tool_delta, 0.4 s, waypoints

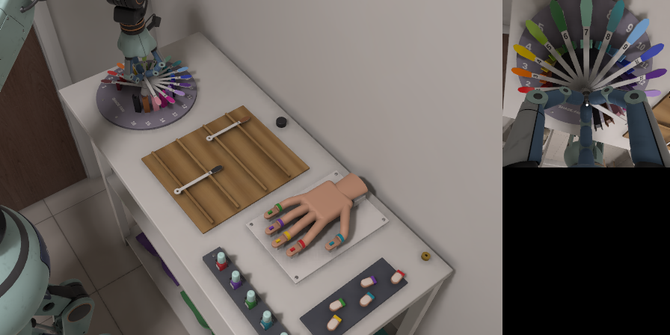R -277 966 1108, 2 100 -2, 54 -3 -84, 10, tips 0 -13 133, 11 6 133, -12 6 133. Base. Camera 1829, 0 77 64, 100 0 0

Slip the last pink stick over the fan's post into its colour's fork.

R500499508504500500490t500503498i496498498m504498498 B500500500
